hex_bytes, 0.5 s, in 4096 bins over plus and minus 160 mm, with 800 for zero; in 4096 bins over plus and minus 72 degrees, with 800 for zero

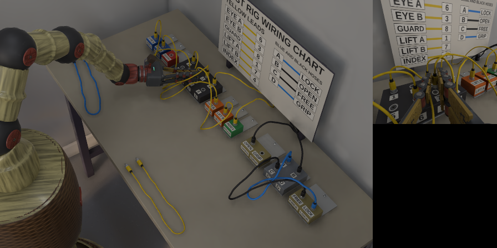R 32 1415 1392, 98 13 14, 14 -1 -99, 13. Base. Camera 1502, 1 78 63, 100 -1 0

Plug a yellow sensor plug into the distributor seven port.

77580581C7FF8057F8FFF800800800
